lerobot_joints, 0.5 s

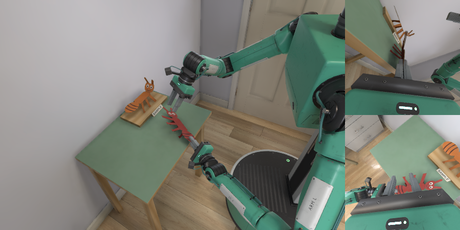R joints 51 13 -50 108 -141 95 25, 598 36 908, 42 34 -84, 63 -78 0, 37. L joints 9 37 -51 102 16 12 -109, 516 56 713, 62 -78 1, -43 -34 84, 0. Torso joints 565. Camera 415 712 1543, 19 -69 -70, -98 -20 -7
{"right_j1.pos": 50.7, "right_j2.pos": 12.7, "right_j3.pos": -49.8, "right_j4.pos": 107.5, "right_j5.pos": -141.0, "right_j6.pos": 94.9, "right_j7.pos": 24.9, "right_grip.pos": 34, "left_j1.pos": 9.5, "left_j2.pos": 37.1, "left_j3.pos": -51.3, "left_j4.pos": 101.6, "left_j5.pos": 15.7, "left_j6.pos": 12.2, "left_j7.pos": -108.6, "left_grip.pos": 0, "t1.pos": 565.1}

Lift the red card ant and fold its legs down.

{"right_j1.pos": 48.7, "right_j2.pos": 16.8, "right_j3.pos": -48.5, "right_j4.pos": 111.9, "right_j5.pos": -139.7, "right_j6.pos": 95.0, "right_j7.pos": 24.7, "right_grip.pos": 34, "left_j1.pos": 10.1, "left_j2.pos": 37.5, "left_j3.pos": -52.2, "left_j4.pos": 101.9, "left_j5.pos": 20.1, "left_j6.pos": 11.8, "left_j7.pos": -101.8, "left_grip.pos": 0, "t1.pos": 565.0}
